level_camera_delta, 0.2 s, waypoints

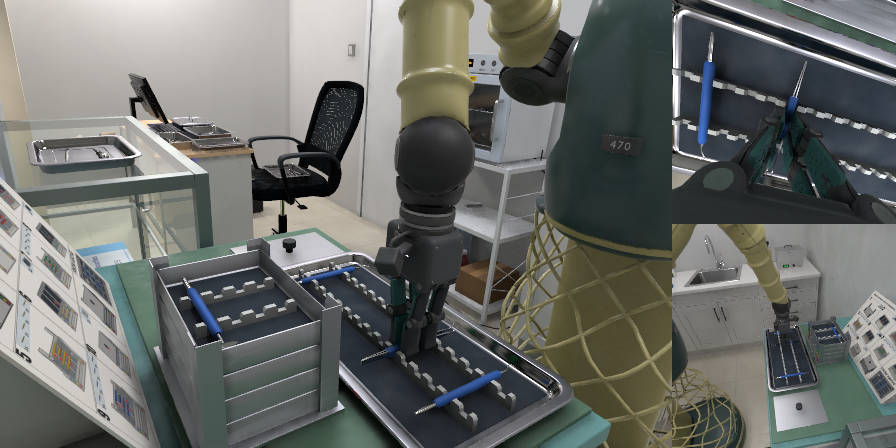R 109 334 498, -1 100 -1, -52 0 85, 10. Camera 375, 1 35 94, 100 -3 0

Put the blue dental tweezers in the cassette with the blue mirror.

R500500500500500500496
